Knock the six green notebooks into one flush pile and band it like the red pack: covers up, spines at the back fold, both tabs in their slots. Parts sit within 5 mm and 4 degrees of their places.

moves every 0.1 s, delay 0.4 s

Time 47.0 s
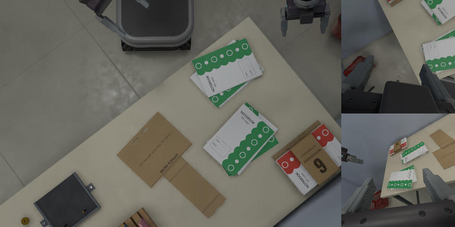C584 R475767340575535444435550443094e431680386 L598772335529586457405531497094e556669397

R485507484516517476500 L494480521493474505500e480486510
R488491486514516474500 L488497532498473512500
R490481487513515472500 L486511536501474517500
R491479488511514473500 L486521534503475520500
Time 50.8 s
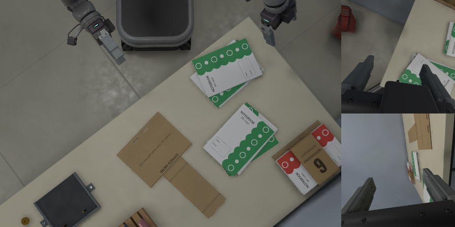C584 R462803324561510421494599508094e426729373 L585797346535589472436500423094e547690399

R499521501e500523500 L499522501e500523500
R499522501e500523500 L500522501e500524499
R499522501e500524500 L500522501e500524500
R500521501e500522500 L500521501e500523500
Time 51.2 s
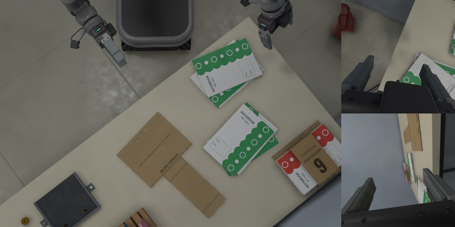C584 R462813324561510421494599508094e426738373 L585807346535589471436500423094e547700399

R500517501e501519501 L499517501e499520502
R500513501e500514502 L499513501e498516503
R499507501e500509502 L499507501e499510502
R499502501 L500502501
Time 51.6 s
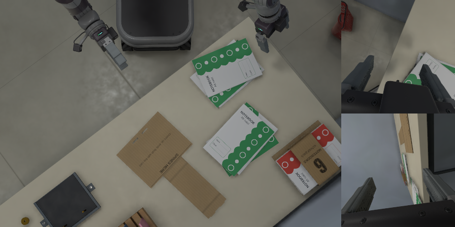C584 R462822324561510421494599508094e426748373 L586816346535589471436500423094e547709400

hold
L500500501
R500500501
hold
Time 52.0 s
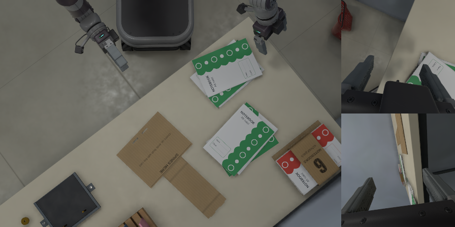C584 R462826324561510421494599508094e426751374 L585820346535589471436500423094e546714401

L497500499500501500500
L488503492500504500500
L478507484500508500500
L468511476500512500500
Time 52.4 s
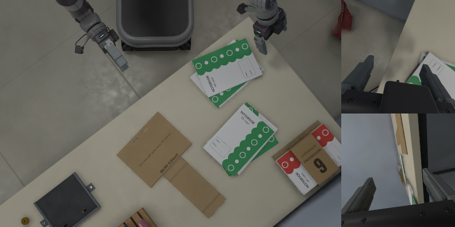C584 R462826324561510421494599508094e426752374 L586820346535589471436500423094e546714400

L464513473499514500500
L465514474499513500500
L470515478500509501500
L476516483500505501500
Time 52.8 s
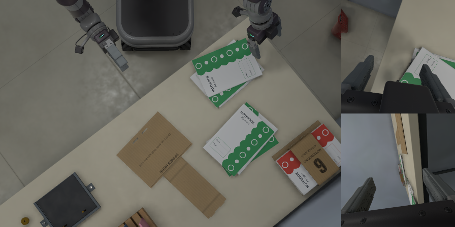C584 R462826324561510421494599508094e426752374 L577823340532589468429500430094e544716396

L482516488
L488513492499501500500
L492510495
L496509498
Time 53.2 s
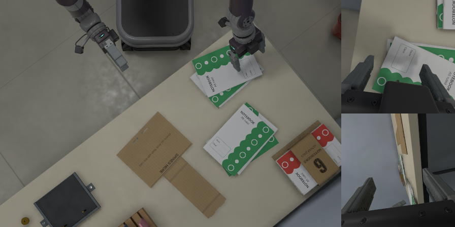C584 R462826324561510421494599508094e426752374 L564830330527590465420500440094e540721389

L499508500
L500507500
L500507501
L500507501
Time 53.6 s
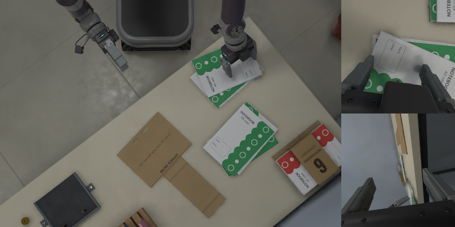C584 R462826324561510421494599508094e426752374 L561835327527589464419500441094e538726385

hold
hold
L500505501501500500500
L499504501
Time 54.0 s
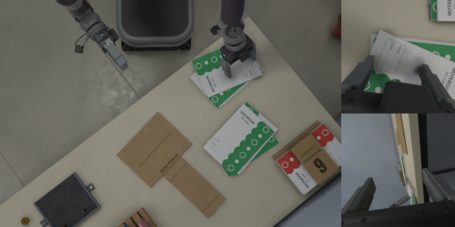C584 R461826324561510421494600508094e426752374 L561836327526589463419499441094e538727385

L493504501
L484504500500499501500
L471504499501498500500
L460504498501496500500
L455504497501496500500
